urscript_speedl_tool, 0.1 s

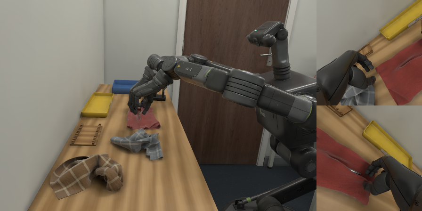R -65 400 1178, 17 99 1, -98 17 -5, 22, tips 15 28 124, 23 65 125, 6 65 125, -10 41 66, -21 39 59. L -54 348 963, -9 99 3, 99 9 5, 19, tips 15 -30 124, 24 -64 125, 7 -64 125, -10 -40 66, -21 -39 60. Base. Camera 1231, 2 32 95, 100 -6 0

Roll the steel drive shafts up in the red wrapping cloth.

speedl(in_tool([0.004, 0.007, -0.002, 0.00, 0.00, 0.00]), a=5) # right
rq_move(197) # right
set_thumb([0.000, 0.000, 0.000]) # right
set_index([0.000, 0.000, 0.000]) # right
set_middle([0.000, 0.000, 0.000]) # right
set_ring([0.000, 0.000, 0.000]) # right
set_little([0.000, 0.000, 0.000]) # right
speedl(in_tool([0.000, 0.000, 0.000, 0.00, 0.00, 0.00]), a=5) # left
rq_move(204) # left
set_thumb([0.000, 0.000, 0.000]) # left
set_index([0.000, 0.000, 0.000]) # left
set_middle([0.000, 0.000, 0.000]) # left
set_ring([0.000, 0.000, 0.000]) # left
set_little([0.000, 0.000, 0.000]) # left
set_base([0.000, 0.000, 0.00])
